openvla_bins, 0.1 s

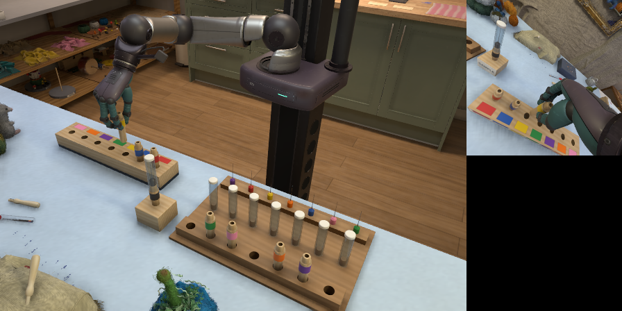R -293 -86 999, -1 82 58, -51 49 -71, 14, tips 15 31 124, 24 58 126, 6 61 125, -10 43 56, -22 42 50. Base. Camera 666, 1 -81 -58

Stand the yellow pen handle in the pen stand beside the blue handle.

128 132 131 128 128 128 1 128 128 128 128 128 128 128 128 128 128 128 128 128 128 128 128 128 128
